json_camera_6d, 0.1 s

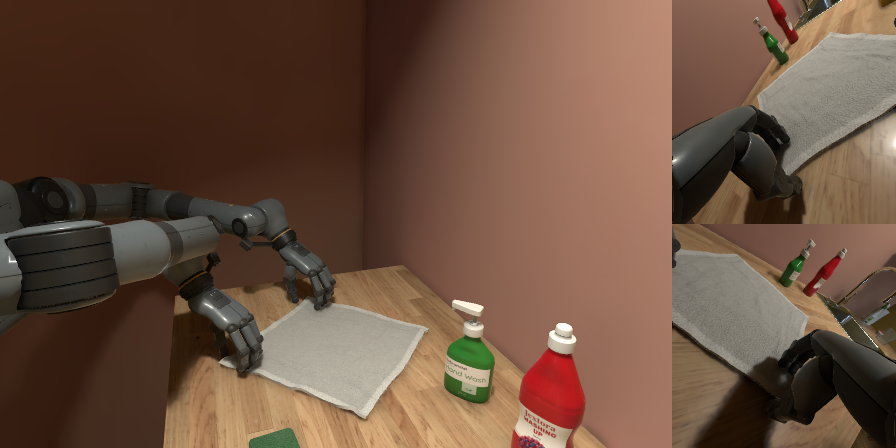R -187 246 834, 6 96 29, 88 9 -47, 50, tips 17 14 124, 27 80 125, 6 80 124, -16 81 121. L -68 178 1031, 7 95 29, -87 -8 48, 50, tips 17 -13 123, 27 -80 125, 6 -80 124, -16 -80 121. Camera 1427, 0 -95 -32
{"right": {"position": [-0.187, 0.246, 0.834], "rotation": [0.478, -0.279, 0.833, 0.876, 0.089, -0.474], "gripper": 0.050, "thumb": [0.017, 0.014, 0.124], "index": [0.027, 0.080, 0.125], "middle": [0.006, 0.080, 0.124], "ring": [-0.016, 0.081, 0.121]}, "left": {"position": [-0.068, 0.178, 1.031], "rotation": [-0.482, 0.287, -0.828, -0.873, -0.083, 0.480], "gripper": 0.050, "thumb": [0.017, -0.013, 0.123], "index": [0.027, -0.080, 0.125], "middle": [0.006, -0.080, 0.124], "ring": [-0.016, -0.080, 0.121]}}

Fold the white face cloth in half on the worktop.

{"right": {"position": [-0.187, 0.249, 0.834], "rotation": [0.478, -0.278, 0.833, 0.876, 0.088, -0.474], "gripper": 0.050, "thumb": [0.017, 0.014, 0.124], "index": [0.027, 0.080, 0.125], "middle": [0.006, 0.080, 0.124], "ring": [-0.016, 0.081, 0.121]}, "left": {"position": [-0.068, 0.180, 1.032], "rotation": [-0.483, 0.288, -0.827, -0.873, -0.084, 0.480], "gripper": 0.050, "thumb": [0.016, -0.013, 0.123], "index": [0.027, -0.080, 0.124], "middle": [0.006, -0.080, 0.124], "ring": [-0.016, -0.080, 0.121]}}
